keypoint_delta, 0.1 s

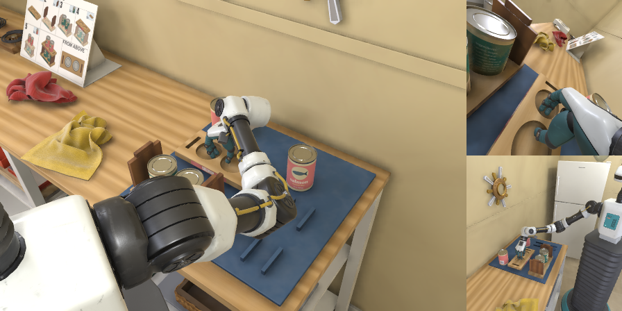R -62 845 922, 0 100 0, -79 0 61, 33, tips 15 23 124, 24 71 125, 6 71 125, -10 40 66, -21 39 59. Base. Camera 894, -2 68 74, 100 3 0

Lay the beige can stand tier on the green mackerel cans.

R500502500496499503503499497t500501500i500498500m500498500r500500500l500500500 B500500500
